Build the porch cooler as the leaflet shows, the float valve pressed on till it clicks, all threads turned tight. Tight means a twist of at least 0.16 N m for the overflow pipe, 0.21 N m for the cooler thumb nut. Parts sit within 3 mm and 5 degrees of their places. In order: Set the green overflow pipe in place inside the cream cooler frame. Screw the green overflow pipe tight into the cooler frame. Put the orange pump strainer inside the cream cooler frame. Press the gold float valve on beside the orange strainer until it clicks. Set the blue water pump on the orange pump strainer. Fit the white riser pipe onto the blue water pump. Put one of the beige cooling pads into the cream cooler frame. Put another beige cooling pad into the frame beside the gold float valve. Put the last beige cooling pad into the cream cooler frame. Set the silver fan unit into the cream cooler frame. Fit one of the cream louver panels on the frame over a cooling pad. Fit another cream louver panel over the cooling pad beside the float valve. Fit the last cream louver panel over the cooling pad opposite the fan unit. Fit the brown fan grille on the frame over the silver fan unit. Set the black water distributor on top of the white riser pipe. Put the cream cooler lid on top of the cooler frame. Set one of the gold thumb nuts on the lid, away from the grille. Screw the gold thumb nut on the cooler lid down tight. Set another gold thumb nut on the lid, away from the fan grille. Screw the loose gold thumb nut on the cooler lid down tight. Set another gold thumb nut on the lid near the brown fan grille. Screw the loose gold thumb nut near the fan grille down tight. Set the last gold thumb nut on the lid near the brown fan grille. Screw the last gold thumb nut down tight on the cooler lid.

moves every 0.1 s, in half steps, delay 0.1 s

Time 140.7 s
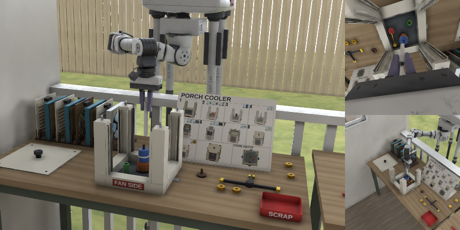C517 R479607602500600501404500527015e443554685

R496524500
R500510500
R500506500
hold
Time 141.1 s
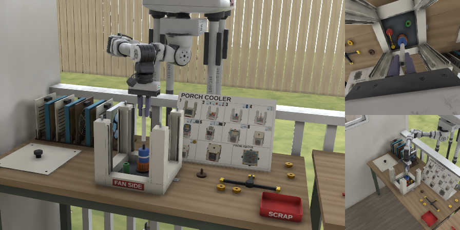C517 R478612603500600501404499527015e442557686

hold
hold
R502508501
R502516501
R500518500
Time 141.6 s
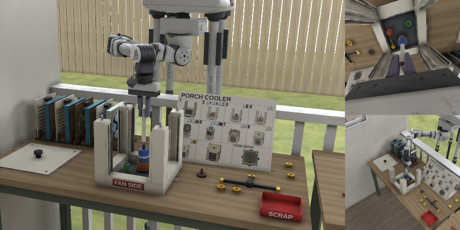C517 R478613603500600501404499527015e442557686

R500514500
R500512500
R500512500
R500508500
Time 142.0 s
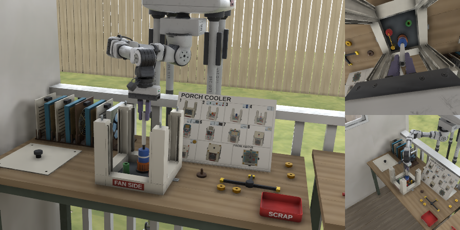C517 R478616603500600501404499527015e442559686

R500504500
hold
hold
R500514500e498514499
R500524500
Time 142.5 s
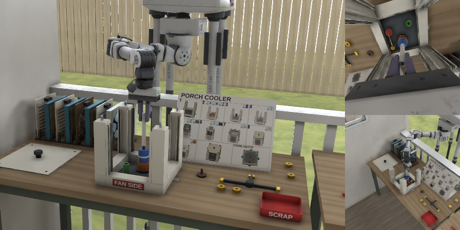C517 R478617603500600501404499527015e442559686

R500528500
R500522500
R500514500
hold
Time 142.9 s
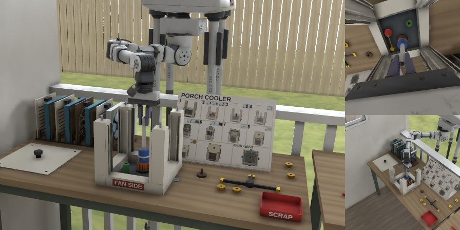C517 R478621603500600501404499527015e441562686

hold
R500504500500500500510
R500500500500500500509
hold
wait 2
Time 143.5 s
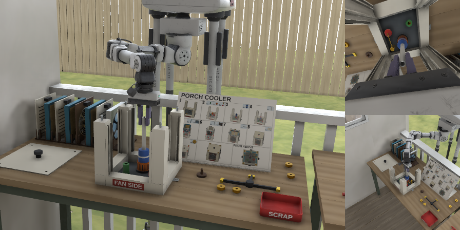C517 R478621603500600501404499528024e441562686

hold
hold
R500472500
R500440500
R497404503
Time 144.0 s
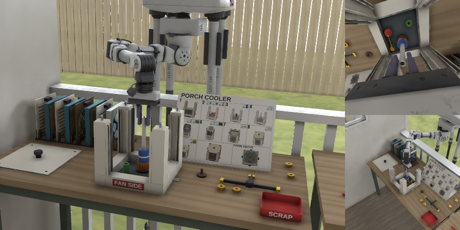C517 R478619603500600501404499527024e441561686

R488390508
R462408527498500499500
R435442548497500501508
R407478566497500501500
